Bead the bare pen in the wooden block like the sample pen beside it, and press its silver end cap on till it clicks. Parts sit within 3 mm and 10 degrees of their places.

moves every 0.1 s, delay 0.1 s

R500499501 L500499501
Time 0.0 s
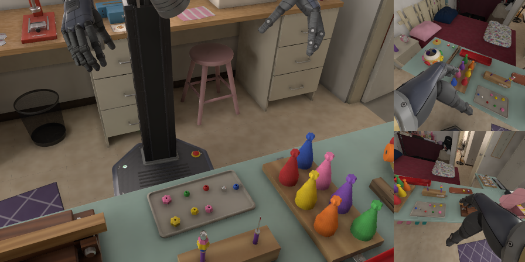C540 R448589427540591489500488401096t515488623i521606624m504606625r487607622l472604602e416611499 L551580428457580457414479546096t515512623i521394624m504394625r487393622l472396602e482567466

B504500500
R500500501 L500500501 B514500500
B527500500
B538500500
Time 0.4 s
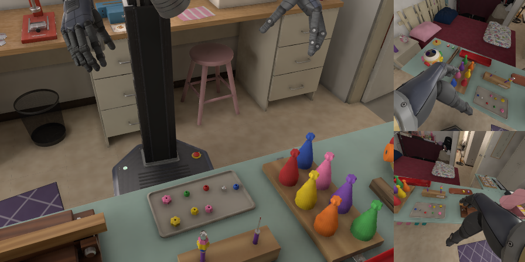C540 R448588424540591488500487401096t515488623i521606624m504606625r487607622l472604602e416611497 L552579426457579457414479546096t515512623i521394624m504394625r487393622l472396602e483567463

B545500500
B548500500
B546500500
B540500500
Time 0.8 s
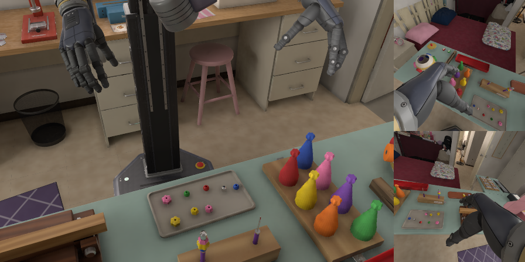C540 R454589403540591489500488401096t515488623i521606624m504606625r487607622l472604602e421611479 L557581404457580457414478546096t515512623i521394624m504394625r487393622l472396602e487567445

B530500500
B517500500
hold
hold
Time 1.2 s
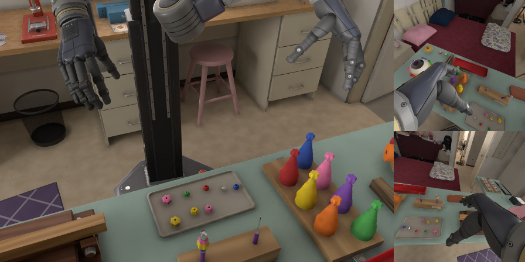C540 R457589392540591489500488401096t515488623i521606624m504606625r487607622l472604602e424611466 L560581393457580457414478546096t515512623i521394624m504394625r487393622l472396602e491567432

hold
hold
hold
hold
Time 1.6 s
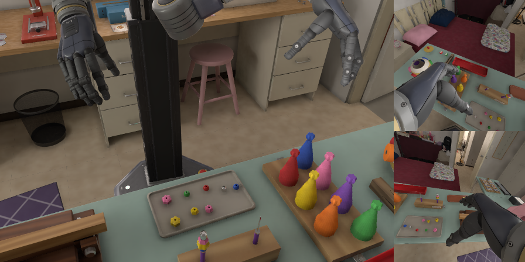C540 R456589394540591489500488401096t515488623i521606624m504606625r487607622l472604602e424611466 L560580395457580457414479546096t515512623i521394624m504394625r487393622l472396602e491567432

hold
hold
hold
hold
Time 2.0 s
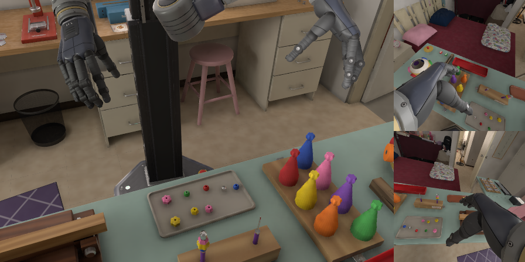C540 R457589393540591489500488401096t515488623i521606624m504606625r487607622l472604602e424611466 L560580394457580457414479546096t515512623i521394624m504394625r487393622l472396602e491567432

hold
Li499500500m500513500r500505501
Li496500500m500539491r500528499l501515506
Li495500500m501555468r501559478l505546502
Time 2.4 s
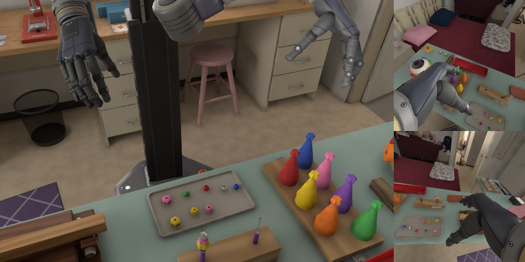C540 R457589393540591489500488401096t515488623i521606624m504606625r487607622l472604602e424611466 L560580394457580457414479546096t515512623i520394624m504403625r487397622l472396603e491567432

Li496500500m502544454r502557452l507562477
Lm502520462r503531449l505544453
Lm501505481l502515461
Lr500500490l500500480
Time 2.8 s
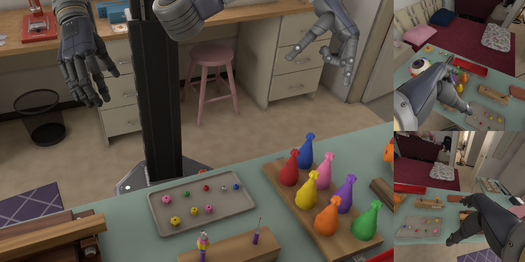C540 R457589393540591489500488401096t515488623i521606624m504606625r487607622l472604602e424611466 L560580395457580457414479546072t515512623i516395624m506456578r490460572l478462571e491567432

hold
L498504501500501499500t500494501i499511501r500500499l501500497
L493514501501504496500t500488501i499517501
L488523501503507492500t500487501i500515501
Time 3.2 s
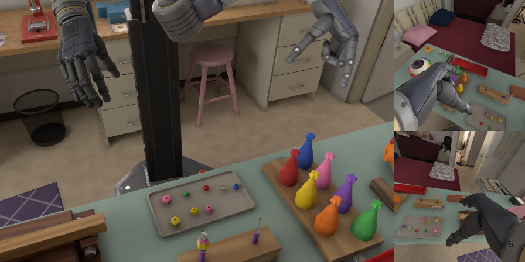C540 R457589393540591489500488401096t515488623i521606624m504606625r487607622l472604602e424611466 L559582394458580458414480547064t515508624i515403625m506456575r490460567l478461560e490568433

L484528500504510489500t500487500i500513500
L483530500504511488500t500487500i500513500
L483529500504511487500t500487500i500512500
L484526500505512487500t500488500i500505500
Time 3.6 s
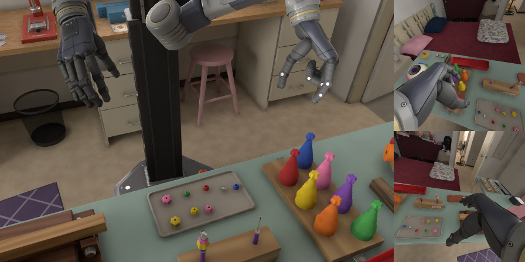C540 R457589393540591489500488401096t515488623i521606624m504606625r487607622l472604602e424611466 L553595394466589469420490559037t515491624i515421625m506456575r490460566l479461560e484579445

L484525500505512487500t500499500e493520534
L485525500504511487500t500497499i500506499m500500498r500500498l500500499
L485523500504511487500t500497500i500502500m500500499r501500500l501500500
L485522500505512488500t500496500
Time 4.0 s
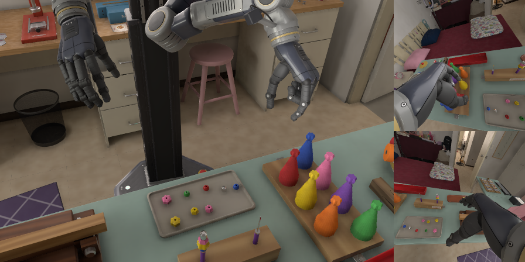C540 R457589393540591489500488401096t515488623i521606624m504606625r487607622l472604602e424611465 L546606394481596480431501572027t515484624i515427625m506457573r490460565l478461559e481589461

L485523500505512488500i500502500m500500501
L486523500504511487500i500499500
L486523500504511487500t500499500i500499500
L486523501505512488500r499500500
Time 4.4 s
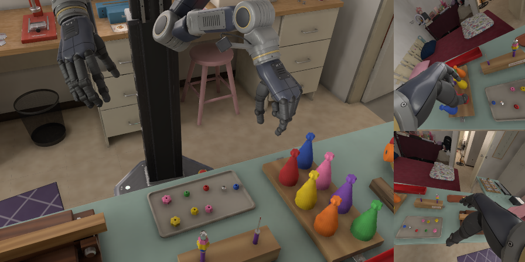C540 R457589393540591489500488401096t515488623i521606624m504606625r487607622l472604602e424611465 L541617394497599489445507583024t515481624i515427625m506457574r491460566l479461560e484597476

L486523500505512488500
L486523500504512487500e510507524
L486524501504512487500
L486525501504511487500
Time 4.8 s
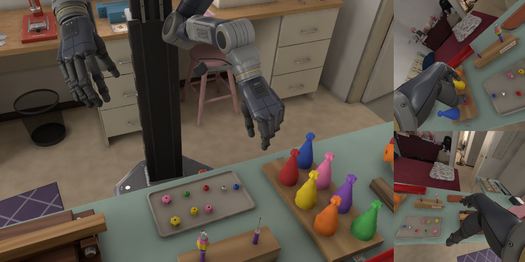C540 R457589393540591489500488401096t515488623i521606624m504606625r487607622l472604602e424611465 L535627394515599495463510593024t515481624i515426625m506457574r490460566l479461560e489601488

L487527501505511487500
L487528501505512488500e500500512
L488530501504512488500e488493508
L488533501504511487500e484491505
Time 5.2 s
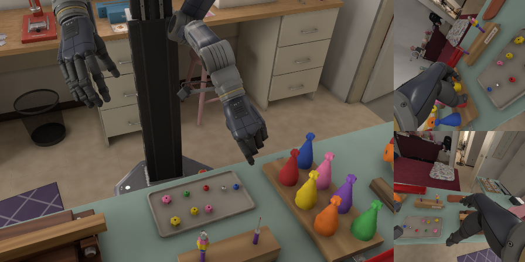C540 R457589393540591489500488401096t515488623i521606624m504606625r487607622l472604602e424611465 L530639394533594498482509598024t515481624i515426625m506457574r490460566l479461560e492603495

L489536501505511487500e485491502
L491537501504510489500e488493499
L494532501502507494500e489493496
L497523501501503497500e490494494
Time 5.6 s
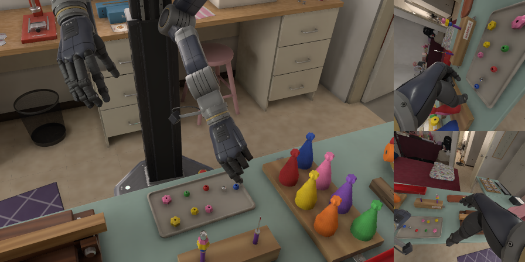C540 R457589393540591489500488401096t515488623i521606624m504606625r487607622l472604602e424611465 L526655394549587497499504600024t515481624i515426625m506457574r490460566l479461560e485599497

L499511501500501499500e495497496
hold
hold
hold
hold
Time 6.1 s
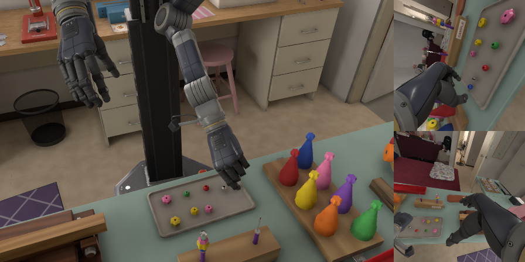C540 R457589393540591489500488401096t515488623i521606624m504606625r487607622l472604602e424611465 L526659394550586497501504600024t515481624i515426625m506457574r490460566l479461560e483597495

hold
L501499501
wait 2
L501502501t500498500i500502500e497498498
L501505501t500495500i500504500e494496495
L500509501i500504500e493495494
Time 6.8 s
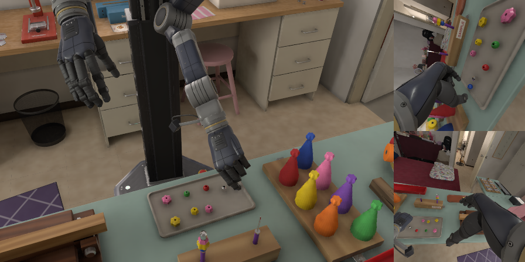C540 R457589393540591489500488401096t515488623i521606624m504606625r487607622l472604602e424611465 L526660394550586497501504600023t515480624i515427625m506457574r490460566l479461560e482597495

L500511501t500496500i500504500e494496493
L501512501t500496500i500504500e494496493
L501511501i500504500e495496493
L500506501t500496500i500505500
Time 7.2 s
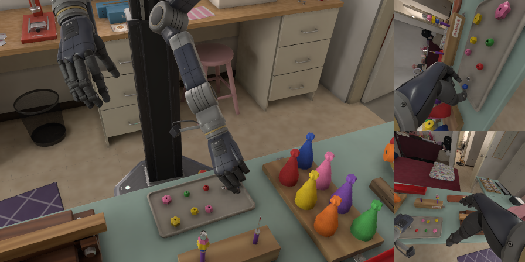C540 R457589393540591489500488401096t515488623i521606624m504606625r487607622l472604602e424611465 L526665394550586497500503600015t516474624i515432625m506457574r490460566l479461560e480595492

L500501501t500496500i500505500
Lt499496500i500505500
Lt499496500i500505500
Lt499496500i500505500
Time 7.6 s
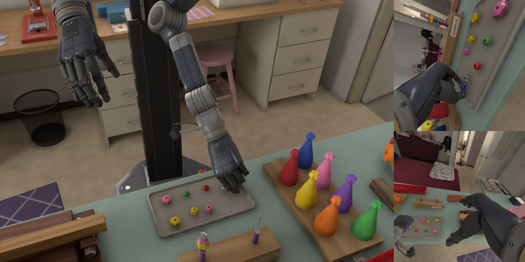C540 R457589393540591489500488401096t515488623i521606624m504606625r487607622l472604602e424611466 L526666394550586497501504600007t515469624i516438626m506457574r490460566l479461560e479595491

Lt500496500i500505500
Lt500496500i500505500
Lt501497499i501503499
Lt501493498i501507497m500500498r500499498l500500498
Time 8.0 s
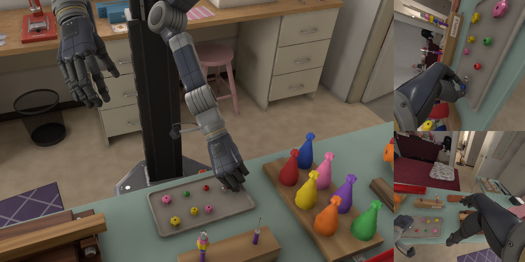C540 R457589393540591489500488401096t515488623i521606624m504606625r487607622l472604602e424611466 L526666394550586497501504600003t515467625i516441626m506457574r490460566l479461560e479595491

L500499501t502489496i502511495m500500497r500500497l500500497
L501491499t501489496m500500497r500500497e495497497
L501481495500501500500t501488496m500500497r500500497l501500497e496497498
L503471487500505500500m500500497r500500497e508506500
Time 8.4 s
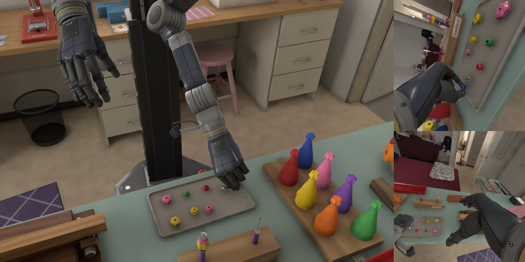C540 R457589393540591489500488401096t515488623i521606624m504606625r487607622l472604602e424611465 L526663394550586497501503600001t515466624i516443625m506456571r490460563l479461557e478594491

L504465479500510500500i502510497m500500497r500500497l501499498e519514498
L504464473500514500500m500500497r500500497l500500498
L504466468500516500500
L504469467500517500500t502489497m500500497r500499497l500500498
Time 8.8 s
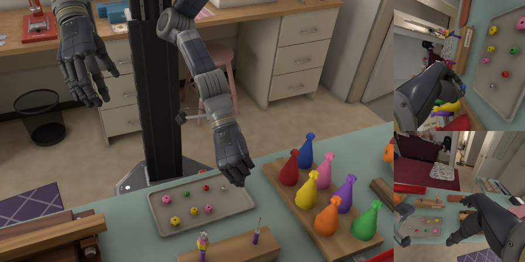C540 R457589393540591489500488401096t515488623i521606624m504606625r487607622l472604602e424611466 L528649383549586489517503598001t514466624i517443625m506456567r490460560l479460554e485599489

L504472466500517500500
L504474464499517501500m500500497l500499498
L505475462499516501500
L506478460499515500500m500499498r500499499l500499499
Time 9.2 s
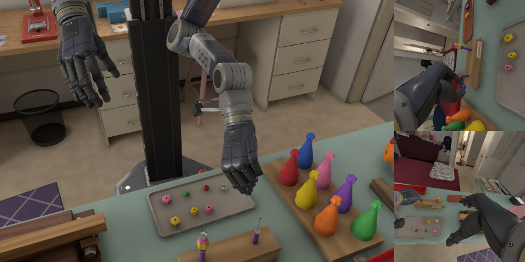C540 R457589393540591489500488401096t515488623i521606624m504606625r487607622l472604602e424611466 L529637367544587477541503591001t514466624i517443625m506456564r490459557l478460552e493602475

L506481460499512500500e503482454
L505488467499507500500e502483463
L503495477499503500500t503489497r499498499l500499500e503487475
L502499489
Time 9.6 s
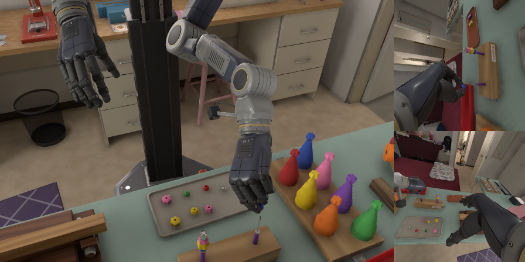C540 R457589393540591489500488401096t515488623i521606624m504606625r487607622l472604602e424611466 L531631350540587471554503584002t514466624i517443625m506455563r490458556l478459551e495595456

hold
hold
hold
hold
